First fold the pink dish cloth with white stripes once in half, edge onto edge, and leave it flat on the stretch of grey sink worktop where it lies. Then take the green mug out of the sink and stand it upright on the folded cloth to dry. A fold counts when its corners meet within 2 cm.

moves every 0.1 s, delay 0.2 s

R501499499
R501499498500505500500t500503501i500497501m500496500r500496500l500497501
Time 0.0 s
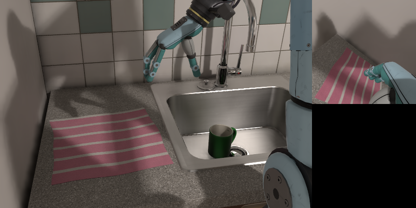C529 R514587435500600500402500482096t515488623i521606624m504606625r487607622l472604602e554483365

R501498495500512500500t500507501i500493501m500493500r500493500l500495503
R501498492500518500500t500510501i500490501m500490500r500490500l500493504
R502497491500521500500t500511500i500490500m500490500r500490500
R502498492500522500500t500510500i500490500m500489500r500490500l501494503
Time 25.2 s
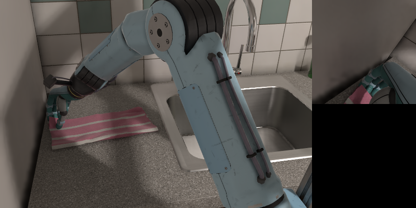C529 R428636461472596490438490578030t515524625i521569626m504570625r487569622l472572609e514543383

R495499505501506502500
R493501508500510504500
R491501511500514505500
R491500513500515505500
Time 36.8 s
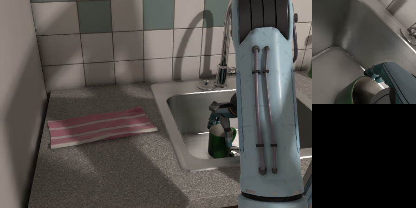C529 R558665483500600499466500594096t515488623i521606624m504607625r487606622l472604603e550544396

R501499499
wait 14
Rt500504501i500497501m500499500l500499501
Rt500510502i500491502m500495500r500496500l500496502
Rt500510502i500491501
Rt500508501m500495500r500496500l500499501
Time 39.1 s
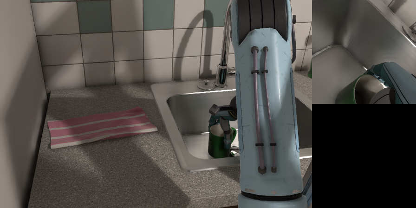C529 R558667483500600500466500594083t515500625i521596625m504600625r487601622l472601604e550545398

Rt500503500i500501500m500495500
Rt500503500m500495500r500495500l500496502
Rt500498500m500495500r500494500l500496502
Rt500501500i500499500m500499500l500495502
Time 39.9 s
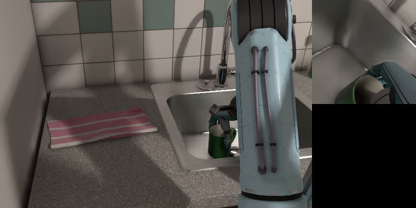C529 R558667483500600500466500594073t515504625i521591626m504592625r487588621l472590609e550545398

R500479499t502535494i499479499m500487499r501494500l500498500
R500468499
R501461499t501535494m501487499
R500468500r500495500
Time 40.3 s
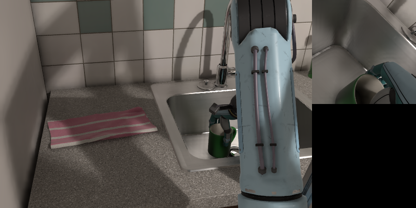C529 R558665483500600499466500594070t516507625i521591626m504592625r487587621l472589609e550544397

hold
hold
R501498499
hold
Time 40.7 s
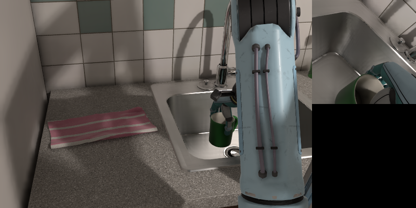C529 R558654483500600500466500594070t516507625i521590626m504592625r487586622l472587609e548540391

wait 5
R498483498t499535494i500479499
R493467497
R483450495
R474445493
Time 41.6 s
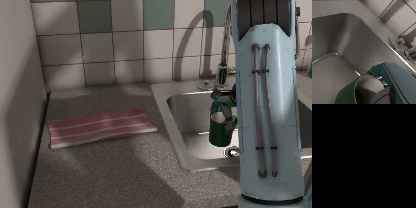C529 R558653483500600499466501594070t516506625i521590626m504592625r487586622l472587609e548540390

R464444490
R457446488
R450451487
R447455486
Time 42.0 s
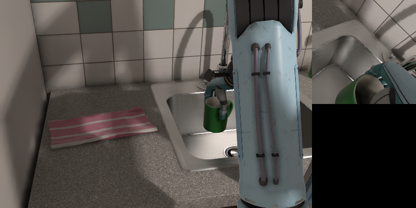C529 R550636481500600500466500594070t514506625i522590626m504592625r487586622l472587609e543533379

R443462485t502536494i499480499
R440468485
R436477484
R434484484
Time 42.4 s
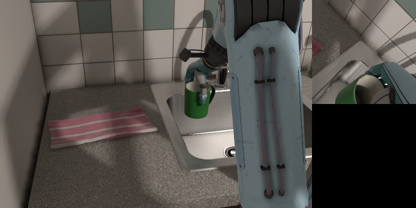C529 R532621477500600500466500594070t514506625i522590626m504592625r487586622l472587609e538529366

R432490483
R432492484
R432492484
R432491484
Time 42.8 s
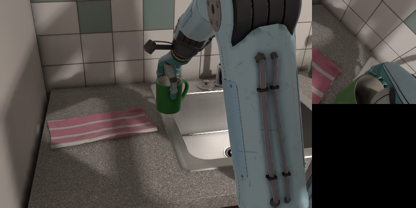C529 R509615471500600500466500594070t515506625i522590626m504592625r487586622l472587609e533528359

R432490484
R433492483
R435498484
R440508485
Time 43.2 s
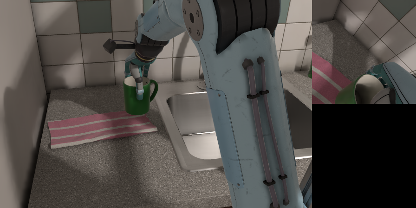C529 R485613466500600499466501594070t515506625i522590626m504592625r487586622l472587609e524529355

R453519488
R468526492
R483527495
R493523497
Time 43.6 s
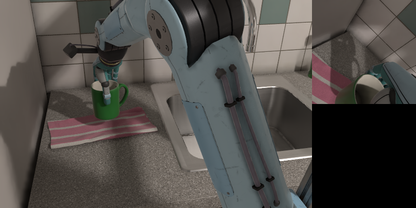C529 R464615461500600500466500594070t515506625i522590626m504592625r487586622l472587609e513532354

R499513499
hold
hold
hold
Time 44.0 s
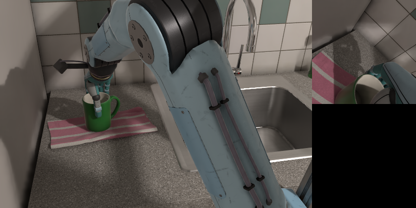C529 R459624460500600500466500594070t515506625i522590626m504592625r487586622l472587609e508534355

R501500499t501518499i499490500m500494500r501498500
Rt501500500i500499500m500499500r500499500
Rt500499500i500501500m500501500r500501500l500501500
hold
R501499499t499501500i500501500m500501500r500502500l500502500
Rt499500500i500501500m500501500r500502500
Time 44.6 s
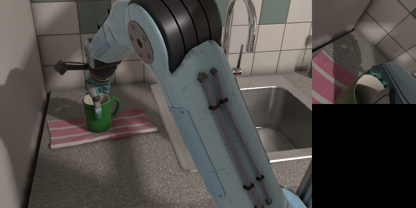C529 R459624460500600500466500594074t515503624i522592626m504593625r487587622l472588609e508534355

Rt500496500i500505500m500505500r500505500l501502500
Rt500489500i500506501m500508500r500511500l501507498
Rt500488499i499510499m500510500r500511500l500512495
Rt500489498i499508498m500508500r500512500l499511495
Ri499506498r501509500l499507496
Rl500504498
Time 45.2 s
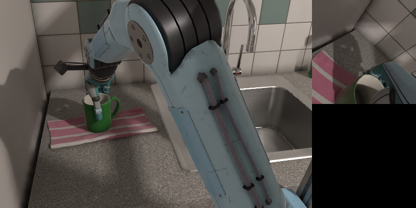C529 R459624460500600500466500594093t515493624i522601626m504602625r487598622l473596607e508534355

Ri500505498
Ri500501500
hold
hold
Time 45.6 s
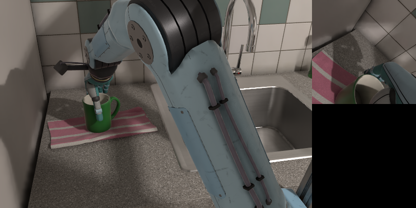C529 R459624460500600500466500594096t515488623i521606624m504606625r488607622l472604602e508534355

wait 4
R501492499
R501480499e502498493
R501466498
R502456497
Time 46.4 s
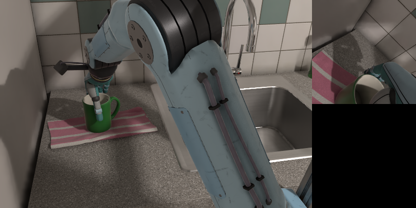C529 R459624460500600500466500594096t515488623i521606624m504606625r488607622l472604602e508534355

R503449494
R505446490
R507448483
R510452476
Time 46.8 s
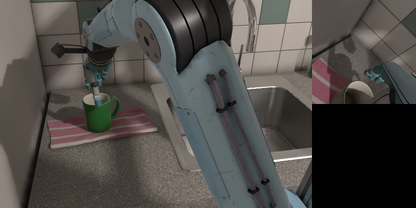C529 R459611459500600500466500594096t515488623i521606624m504606625r488607622l472604602e511532351

R511460471
R512469469
R510479475
R507489485
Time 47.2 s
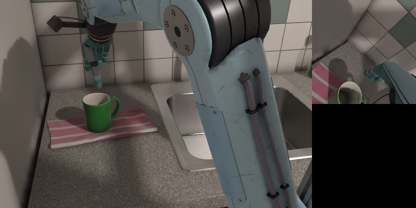C529 R462593451500600500466500594096t515488623i521606624m504606625r488607622l472604602e524527343

hold
hold
hold
hold
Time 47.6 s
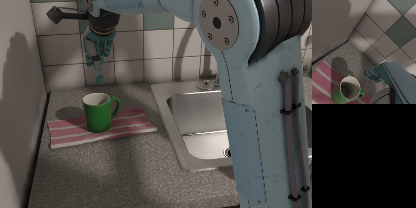C529 R464589446500600500466500594096t515488623i521606624m504606625r488607622l472604602e529526342

hold
hold
hold
hold
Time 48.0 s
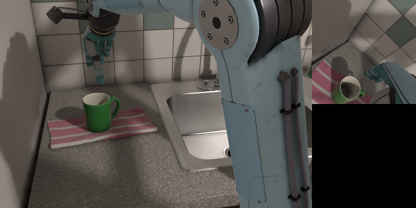C529 R464589446500600500466500594096t515488623i521606624m504606625r488607622l472604602e529526342

hold
hold
